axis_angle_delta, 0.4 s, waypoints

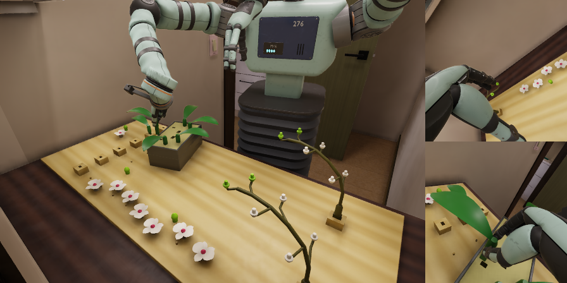R 406 -335 157, 7 -40 -92, -99 -17 0, 1, tips 13 31 104, 14 51 105, 5 38 53. L 466 -41 377, 0 0 -100, -100 0 0, 81, tips 13 10 103, 18 -89 104, 3 -89 105. Base. Camera 966 129 474, -79 -37 -49, -41 91 -3

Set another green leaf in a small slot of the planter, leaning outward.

right position: -0.1 0.7 -0.9; rotation: -0.02 0.99 0.14 0.4; gripper: 0.0; thumb: 0.1 0.8 -0.3; index: 0.1 -0.7 -0.2; middle: 0.0 0.0 0.0
left position: 0.0 -0.1 0.0
base: 0.0 0.0 0.0
